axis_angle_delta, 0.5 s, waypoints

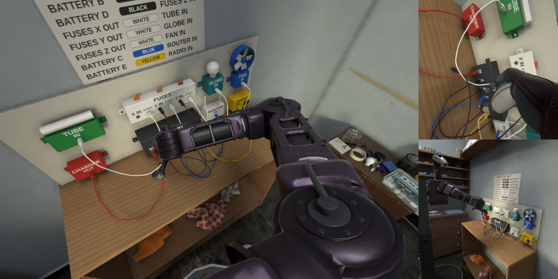R 488 -171 980, 9 -39 -92, 95 31 -4, 12, tips 13 22 104, 13 57 106, 5 37 62, -9 34 55, -18 33 50. Base. Head -37 50. Camera 112 -49 1499, 51 -38 -77, -60 -80 0

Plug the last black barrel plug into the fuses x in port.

position: 2.1 -0.4 -4.2; rotation: 0.39 -0.05 -0.92 33.0; gripper: 1.2; thumb: 0.0 0.0 0.1; index: 0.0 0.0 0.0; middle: 0.0 0.0 -0.1; ring: 0.0 0.0 0.0; little: 0.0 0.0 0.0
